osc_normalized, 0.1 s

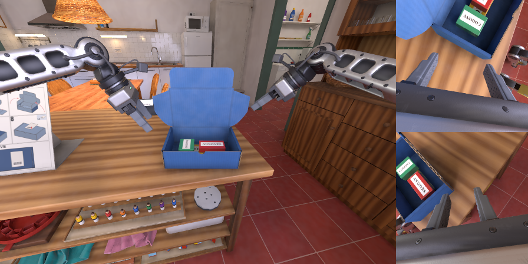R 635 -219 169, 36 57 -74, 85 -53 0, 40. L 538 161 148, 16 -43 -89, -96 -28 -3, 79. Base. Head 0 30. Camera 130 0 343, 87 0 -50, 0 -100 0

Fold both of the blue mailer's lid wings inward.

[0.000, 0.000, 0.000, 0.000, 0.000, 0.000, 0.27, 0.082, 0.075, 0.025, -0.080, -0.025, 0.087, -0.40, 0.000, 0.000, 0.000, 0.000, 0.000]
